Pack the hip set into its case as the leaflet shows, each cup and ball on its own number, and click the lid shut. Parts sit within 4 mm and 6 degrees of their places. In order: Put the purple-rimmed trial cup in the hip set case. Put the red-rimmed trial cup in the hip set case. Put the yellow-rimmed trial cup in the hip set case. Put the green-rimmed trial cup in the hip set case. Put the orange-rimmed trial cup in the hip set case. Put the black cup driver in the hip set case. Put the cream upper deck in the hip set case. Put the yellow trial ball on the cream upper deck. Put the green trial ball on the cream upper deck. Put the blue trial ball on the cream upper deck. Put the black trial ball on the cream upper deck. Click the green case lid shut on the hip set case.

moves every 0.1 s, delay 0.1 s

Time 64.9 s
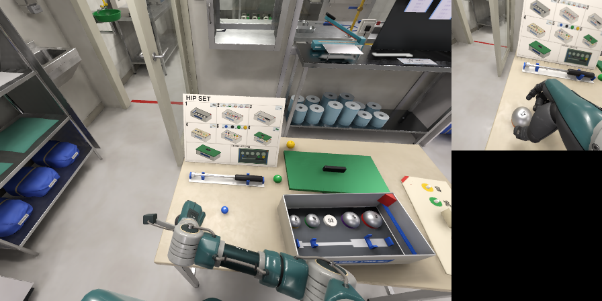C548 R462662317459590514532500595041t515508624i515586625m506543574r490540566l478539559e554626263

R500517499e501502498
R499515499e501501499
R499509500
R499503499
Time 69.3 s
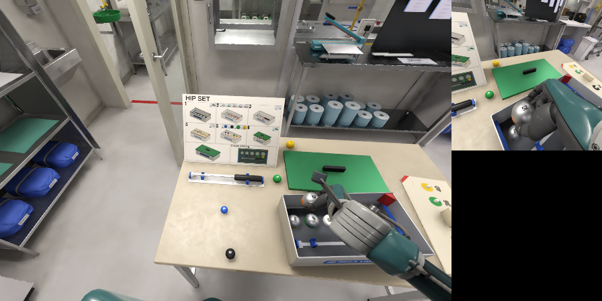C548 R568630319473590535579500561029t515516624i515576625m506544563r490542556l478542551e615593224

R551514500500506500500
R545520499500505500500
R531527499
R516532499
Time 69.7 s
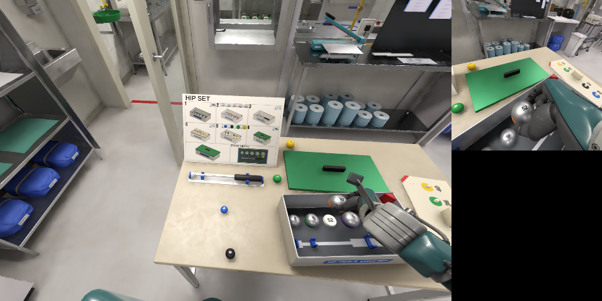C548 R590636319476590537585500553029t515516624i515576625m506544563r490542556l478542551e618585214

R505531499
R500525499
R498514499
hold
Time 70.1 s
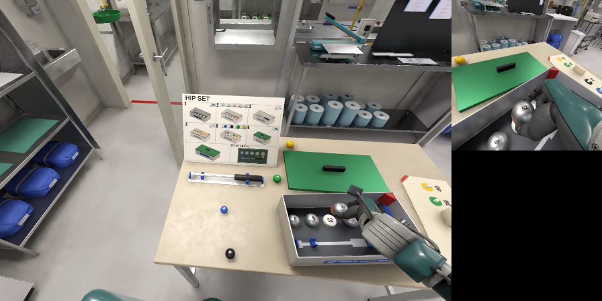C548 R595648319477590537585500553029t515516624i515576625m506544563r490542556l478542551e617589213

R499499499500501500500
hold
R498501500
R498509500
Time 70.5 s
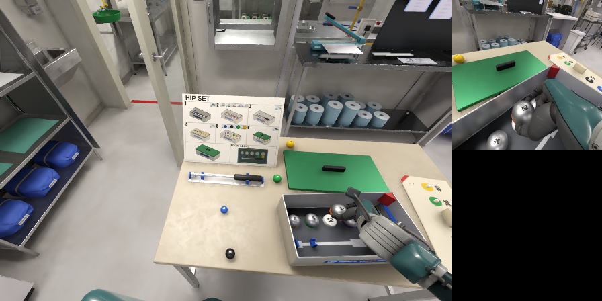C548 R595650319477590537585500552029t515516624i515576625m506544563r490542556l478542551e616590213

R498519499501500499500e497506501
R498523499
R498522499
R498520499
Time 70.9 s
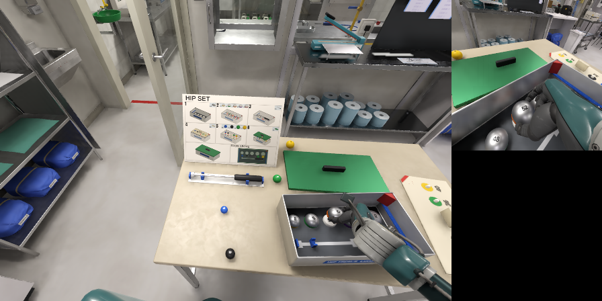C548 R594658319478590538585499552029t515516624i515576625m506544563r490542556l478542551e614594214

R499517499
R499512500
R499508500
R499507499
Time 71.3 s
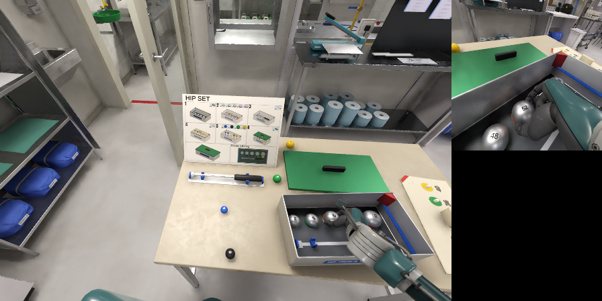C548 R594664319478590538585499552029t515516624i515576625m506544563r490542556l478542551e613596214

R499505499
R498504499
R499502500
R499501500
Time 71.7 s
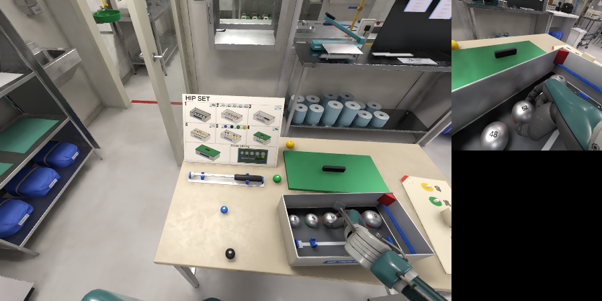C548 R594667319478590538585499552029t515517624i515576625m506544563r490542556l478542551e612598214

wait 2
Rt500511498i501489498
Rt499500500i500499500
Rt500499500i500501500
Rt500498500i500501500
Rt500498500i500502500
Rt500498500i500502500
Rt500496500i500505500m500499504r500500503l500499503
Rt500498500i500504500m500500506r500499504
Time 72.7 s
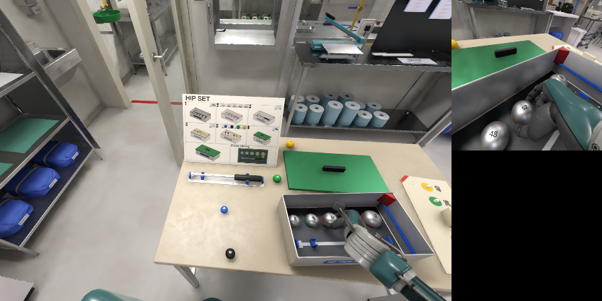C548 R594667319478590538585499552034t515513624i515579625m506544563r490542556l478542551e612598214

Ri500502500m500500506r500498507l501498506
Rm500500506r500499505l500499504
R499492499m500500505l500500503
R499479499m500500504r500500502l500500502
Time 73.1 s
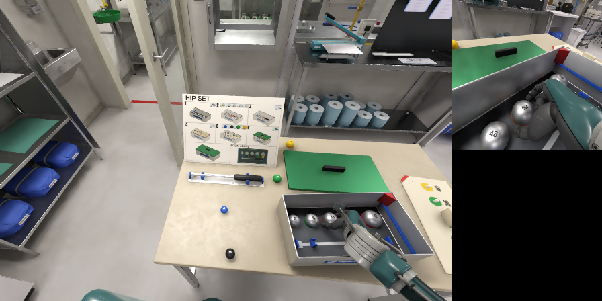C548 R594667319478590538585499552037t515511624i515582625m506544571r490540563l478540556e612598214

R499465500r500500502
R499455500r500500502e512476499
R495450503499499500500m500500501r500500502l501500501
R488449507499497500500
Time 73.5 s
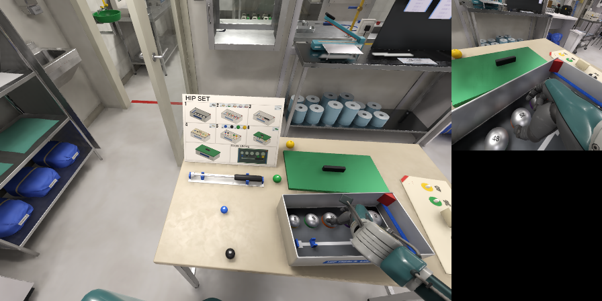C548 R594654319478590538585499552037t515511624i515582625m506544574r490540565l478540558e615592213

R486461507499496499500
R491480503l500499501
hold
hold
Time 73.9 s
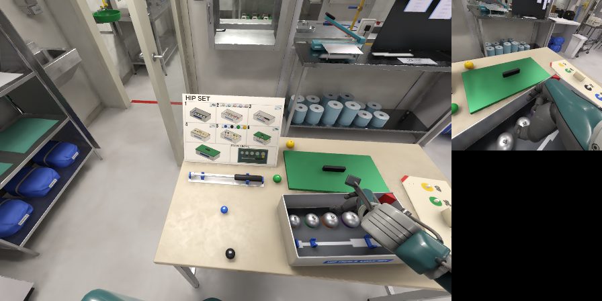C548 R591639321477591536583499555037t515511624i515582625m506544574r490540566l479539559e618587216

hold
R499500500i501501500m500500501
Rt500495501i502507501m499501511
Rt500486501i505516501m498514535
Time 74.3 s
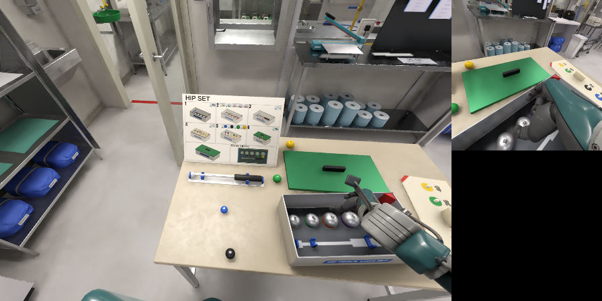C548 R590639321477590536583499555039t515510625i515584626m506544577r490540566l478539560e617587216

Rt500480499i506517500m499537547
Rt500482498i506516498m501557538
Ri505509498m502544517
Rm501527502
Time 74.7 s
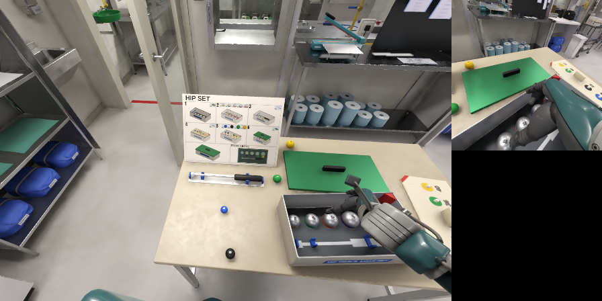C548 R590639321477590536583499555095t515489623i522605625m506594626r490540566l478539560e617587216

Rm500512499
hold
Rm500504500
R494496503499498500500t500510501i500495501m500492500
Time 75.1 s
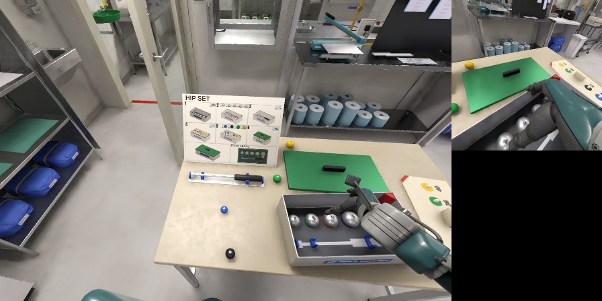C548 R590639321477590536583499555096t515488623i524606624m506605625r490540566l478539560e617587216

R484492509499495499500t500515501i500489501m500487500
R473488515498492499500t500515501i500488501m500488500
R464486520497490498500t500512500i500489500m500488500
R459486523497487497500t500513500i500489500m500488500e492510536
